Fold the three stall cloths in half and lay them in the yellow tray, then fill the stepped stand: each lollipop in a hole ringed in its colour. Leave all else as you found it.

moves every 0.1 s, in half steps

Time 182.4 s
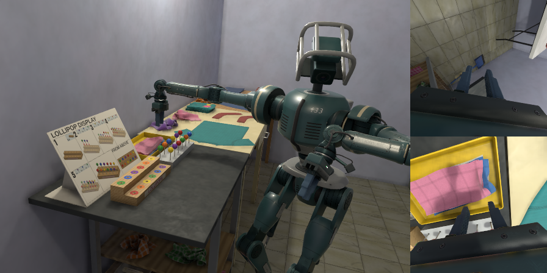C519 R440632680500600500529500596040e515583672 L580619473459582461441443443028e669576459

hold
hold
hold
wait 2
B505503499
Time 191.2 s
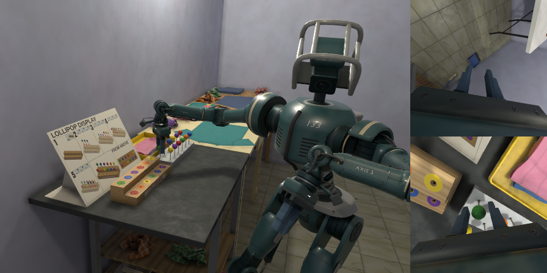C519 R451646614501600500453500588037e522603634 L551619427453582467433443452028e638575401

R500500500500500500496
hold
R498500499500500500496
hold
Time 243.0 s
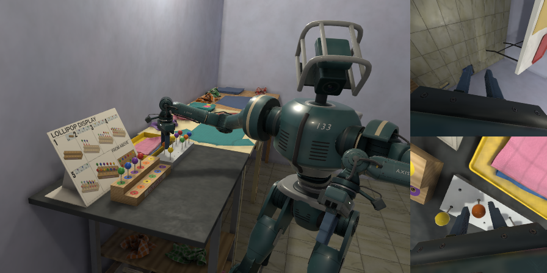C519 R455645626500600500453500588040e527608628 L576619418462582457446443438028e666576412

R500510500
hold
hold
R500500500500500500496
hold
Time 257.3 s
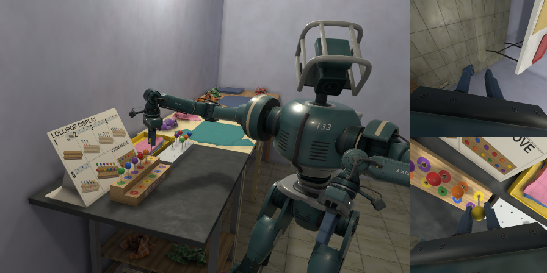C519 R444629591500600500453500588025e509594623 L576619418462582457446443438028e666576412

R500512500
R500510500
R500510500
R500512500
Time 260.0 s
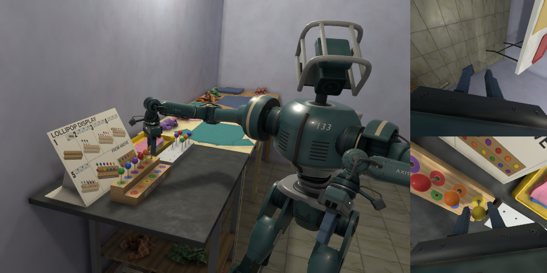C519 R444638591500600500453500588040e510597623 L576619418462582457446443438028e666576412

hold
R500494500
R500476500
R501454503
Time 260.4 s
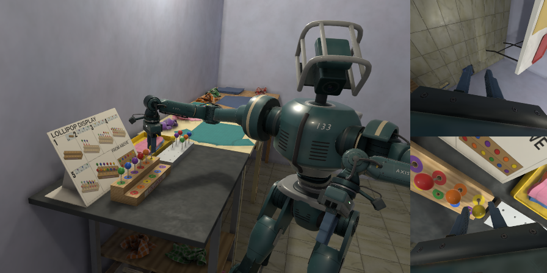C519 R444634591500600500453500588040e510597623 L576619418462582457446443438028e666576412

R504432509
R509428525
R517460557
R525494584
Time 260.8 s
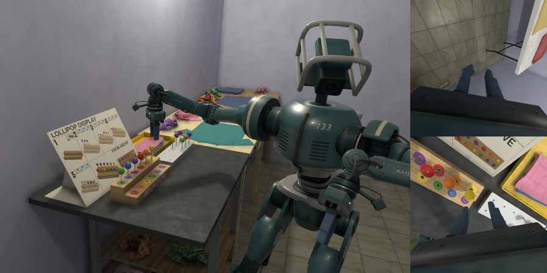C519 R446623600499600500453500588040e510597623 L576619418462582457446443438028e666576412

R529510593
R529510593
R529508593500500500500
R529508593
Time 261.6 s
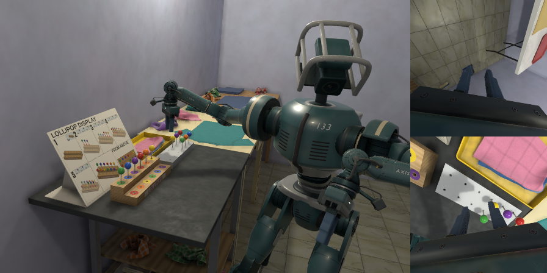C519 R459627641500600500453500588040e527600631 L576619418462582457446443438028e666576412

R527510592
R527508592e512490507
R528508591500500500500e500500500
R527508588e494496499
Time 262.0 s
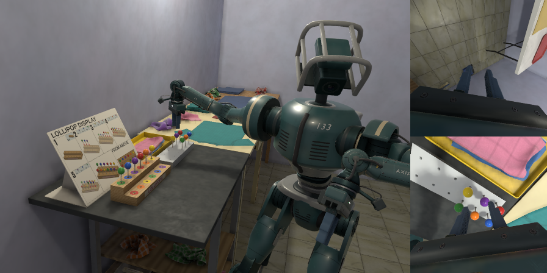C519 R465628662500600499453501588040e530599632 L576619418462582457446443438028e666576412

R523510579e488494498
R518512567e488490498
R513512548e489490499
R508508532e492494498
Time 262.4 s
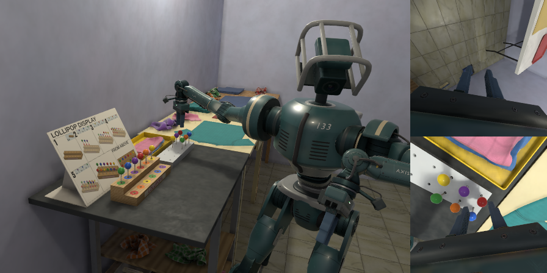C519 R469631675500600499453501588040e527596632 L576619418462582457446443438028e666576412

R503504515e492500498
R500502504e498502499
hold
hold
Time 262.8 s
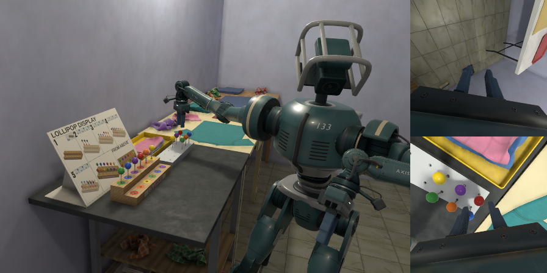C519 R469631676500600500453500588040e527596632 L576619418462582457446443438028e666576412

R500510500
R502524501
R502536501
R502544501
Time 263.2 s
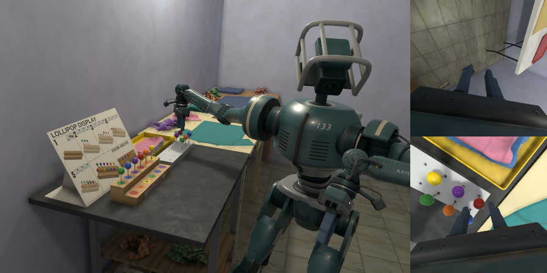C519 R470637676500600500453500588040e527598632 L576619418462582457446443438028e666576412

R500544500
R500538500
R500528500
R502520501
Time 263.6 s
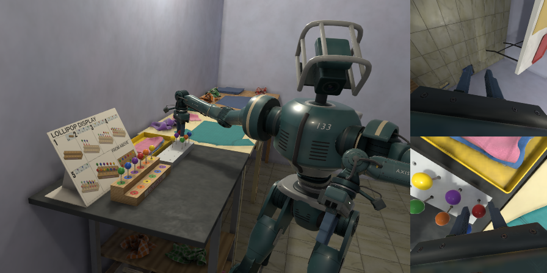C519 R470645676500600500453500588040e528602631 L576619418462582457446443438028e666576412

R500510500
hold
hold
R500500500500500500496
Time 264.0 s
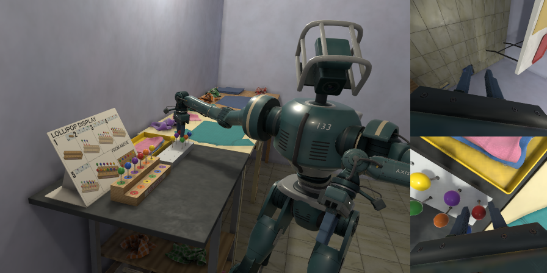C519 R470645676500600500453500588040e528602631 L576619418462582457446443438028e666576412

hold
R500500500500500500496
hold
R500500500500500500496
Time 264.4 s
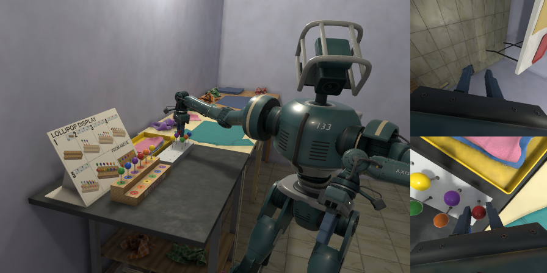C519 R470645676500600500453500588029e528602631 L576619418462582457446443438028e666576412

hold
R500500500500500500496
hold
R500500500500500500496
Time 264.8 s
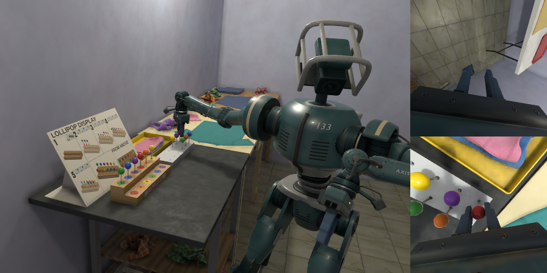C519 R470646676500600500453500588026e528602631 L576619418462582457446443438028e666576412

hold
R500500500500500500496
R500500500500500500505
hold
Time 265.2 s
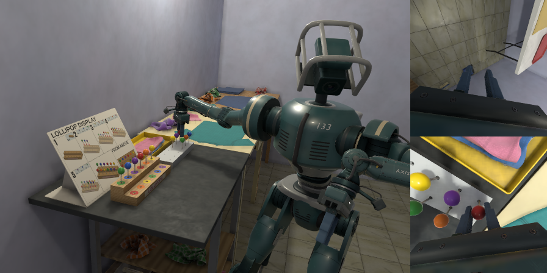C519 R470646676500600500453500588025e528602631 L576619418462582457446443438028e666576412

hold
hold
hold
hold
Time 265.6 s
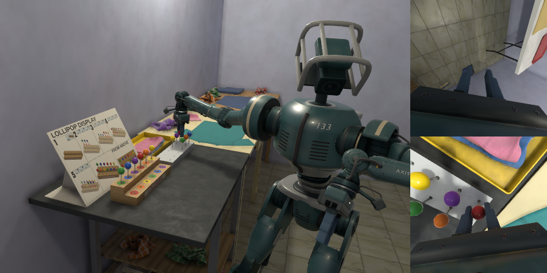C519 R470646676500600500453500588025e528602631 L576619418462582457446443438028e666576412

hold
hold
hold
R500480500
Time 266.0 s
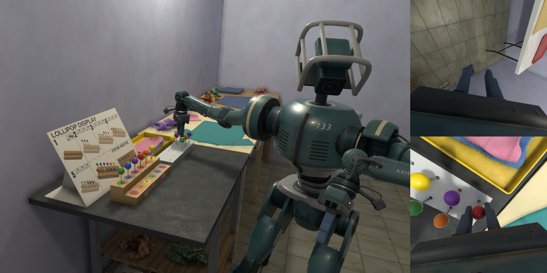C519 R470645676500600500453500588025e528602631 L576619418462582457446443438028e666576412

R500458500
R500436500e493476505
R501422498e488470505
R498416492
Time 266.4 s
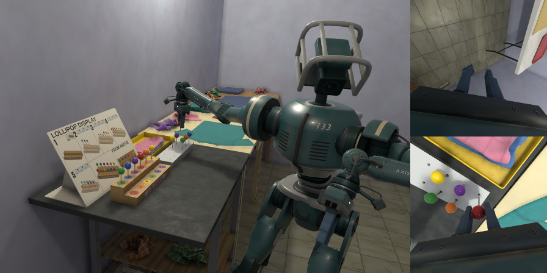C519 R470630676500600500453500588025e527597632 L576619418462582457446443438028e666576412

R497420480
R491446454
R483472431e514506503
R481492419e522508505
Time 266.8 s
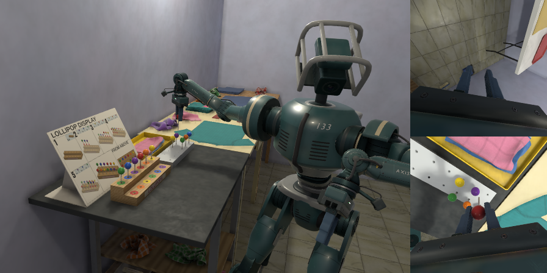C519 R467620665500600501453499588025e528594633 L576619418462582457446443438028e666576412

R482502415e520508504
R482504413e514504503
R482504413e506504501
R482502413e498504499
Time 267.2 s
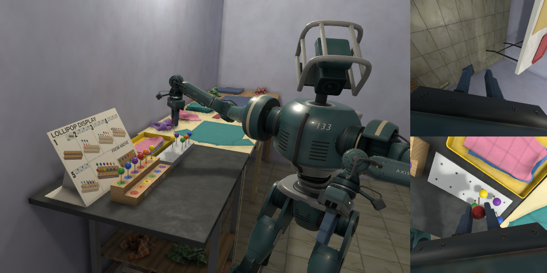C519 R463620646500600500453500588025e531596633 L576619418462582457446443438028e666576412

R482500413e492500498
R482498413e489500496
R482498413500500500500e481498494
R482500413e479498493
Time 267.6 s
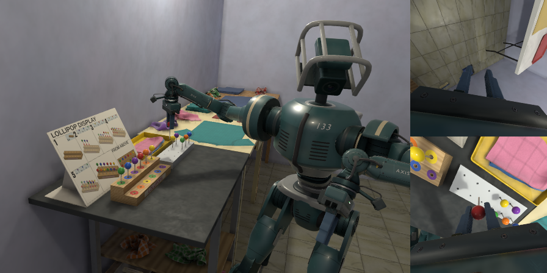C519 R460620626500600501453499588025e529595633 L576619418462582457446443438028e666576412

R481500414
R482500415
R482502415
R481502414e460504481
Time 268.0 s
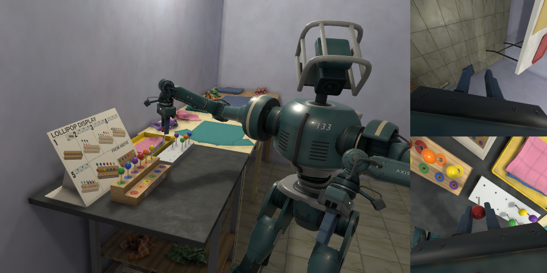C519 R456620607500600500453500588025e522595630 L576619418462582457446443438028e666576412

R481504414e457500479
R481508414e456502476
R482510415e458496477
R481508414e458484477
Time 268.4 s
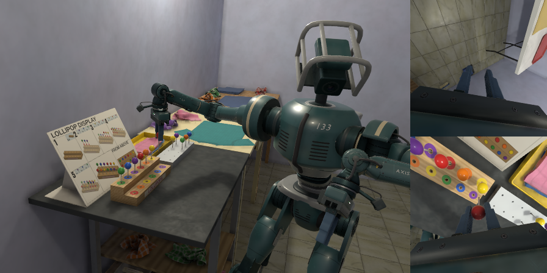C519 R452622588500600500453500588025e513595625 L576619418462582457446443438028e666576412

R482510415e457482474
R483512413e454486468
R482512415500500500500e455476469
R481510414e455466466
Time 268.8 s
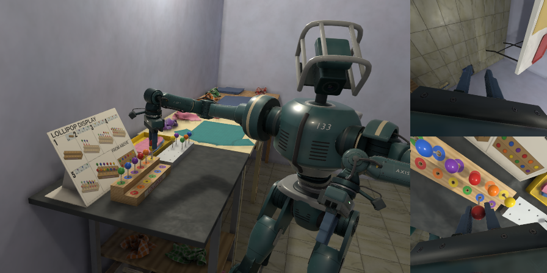C519 R448624569500600501453499588025e503590619 L576619418462582457446443438028e666576412

R481510414e455462462
R481510414
R482510415
R482512415
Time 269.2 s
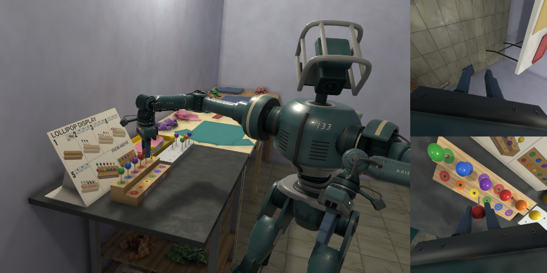C519 R444627551500600501453499588025e493580609 L576619418462582457446443438028e666576412

R482512413
R482512413e464438432
R482512415
R483516427e476452432
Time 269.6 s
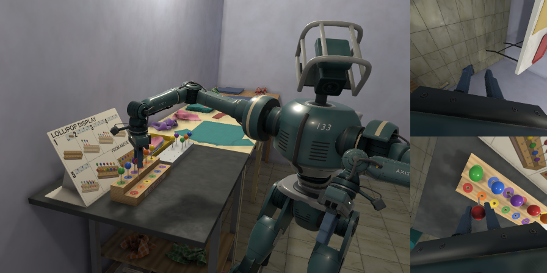C519 R440629532500600501453499588025e485567594 L576619418462582457446443438028e666577412

R489524441e482460438
R492528464e490472456
R494526481
R498516492
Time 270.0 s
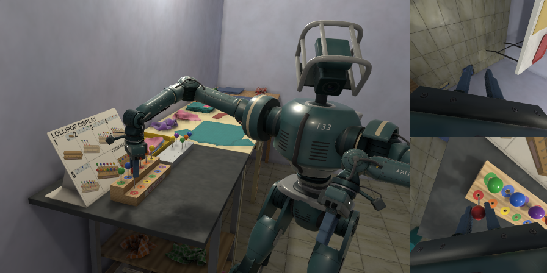C519 R439635525500600501453500588025e482561584 L576619418462582457446443438028e666576412

hold
hold
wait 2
R498502499
R498504499
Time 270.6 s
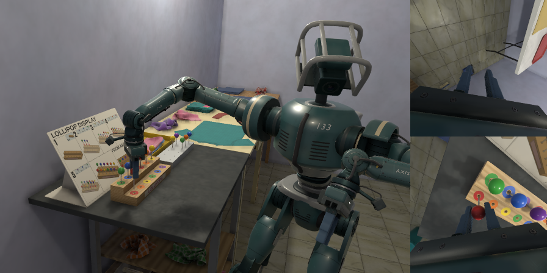C519 R438636525500600500453500588025e481561583 L576619418462582457446443438028e666576412

R500508500
R500510500
R500512500
R500512500e498498495
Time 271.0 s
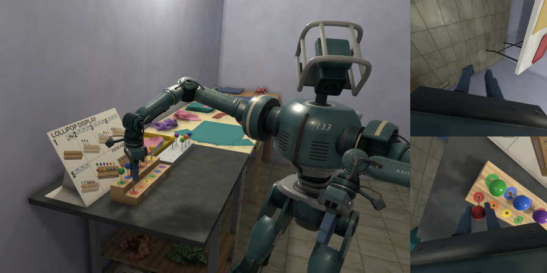C519 R438638525500600500453500588025e481561583 L576619418462582457446443438028e666576412

R500512500e499492493
R500510500e499492493
R500510500e500496496
R500510500
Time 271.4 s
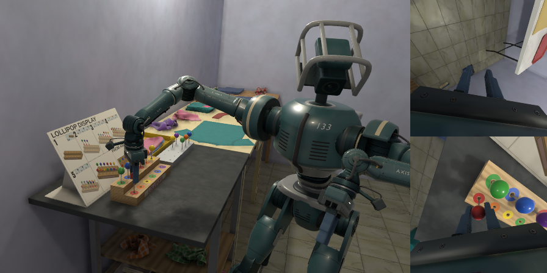C519 R438640525500600500453500588025e481560581 L576619418462582457446443438028e666576412

R500512500
R500512500
R500512500
R500512500
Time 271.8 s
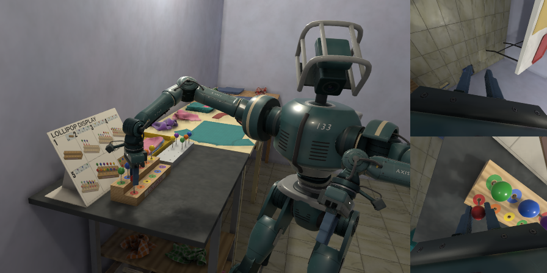C519 R438643525500600500453500588025e481561581 L576619418462582457446443438028e666576412

R500512500
R500510500
R500506500e499492493
R500504500e500488491
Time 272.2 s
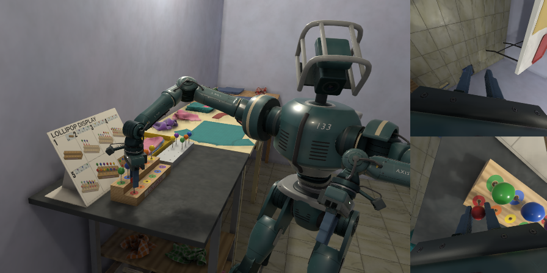C519 R438645525500600500453500588025e481561580 L576619418462582457446443438028e666576412

R500504500e499494493
R500506500
hold
R500506500
hold
R500500500
